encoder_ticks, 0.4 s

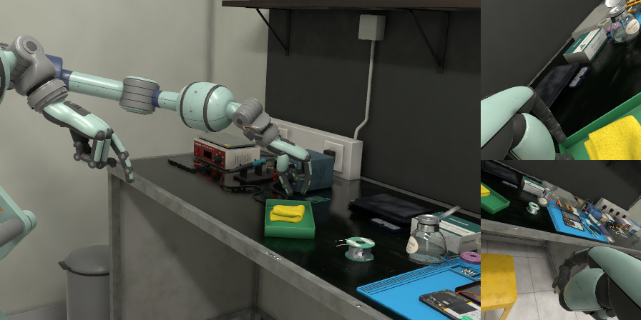R joints 92 57 -80 130 -117 84 -112, 488 -187 192, 1 0 -100, 100 9 1, 0, tips 33 78 94, 29 109 121, 5 40 64, -10 38 59. L joints 76 32 -74 54 49 -52 40, 787 311 60, 12 2 -99, -98 -17 -12, 7, tips 15 -31 124, 15 -63 125, 7 -43 74, -10 -40 66. Torso joints 319. Camera 911 -1066 460, -18 95 -23, 98 20 4
3096,2699,1139,3529,717,2999,769,0,33,78,94,29,109,121,5,40,64,-10,38,59,2909,2413,1205,2665,2603,1455,2504,7,15,-31,124,15,-63,125,7,-43,74,-10,-40,66,319

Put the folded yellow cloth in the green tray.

3095,2699,1138,3530,716,2998,770,0,33,78,94,29,109,122,5,40,64,-10,38,59,2878,2494,1241,2705,2794,1550,2209,7,15,-31,124,15,-63,125,6,-43,74,-10,-41,65,319
